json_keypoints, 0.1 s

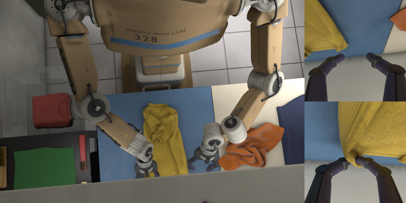R 603 -98 853, 67 6 -74, -8 100 0, 0, tips 0 -10 144, 0 6 143. L 555 119 915, 58 -9 -81, 16 99 0, 44, tips 0 31 146, 0 -30 147. Base. Camera 395 -70 1972, -12 1 -99, 8 100 0
{"right": {"points": [522.8, -105.0, 942.8, 603.5, -108.2, 853.5, 601.8, -88.3, 853.5], "thumb": [0.0, -10.2, 144.3], "index": [0.0, 6.2, 143.0]}, "left": {"points": [485.5, 129.6, 1011.7, 560.3, 150.5, 914.8, 550.4, 87.4, 914.6], "thumb": [0.0, 30.7, 146.3], "index": [0.0, -29.8, 146.9]}, "base": [0.0, 0.0, 0.000]}

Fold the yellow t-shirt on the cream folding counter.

{"right": {"points": [522.4, -94.1, 946.8, 603.1, -97.3, 857.5, 601.4, -77.4, 857.5], "thumb": [0.0, 0.4, 139.4], "index": [0.0, -7.6, 136.8]}, "left": {"points": [485.7, 129.5, 1011.5, 560.6, 150.7, 914.7, 550.6, 87.1, 914.4], "thumb": [0.0, 31.0, 146.3], "index": [0.0, -30.0, 146.9]}, "base": [0.2, 0.0, 0.000]}
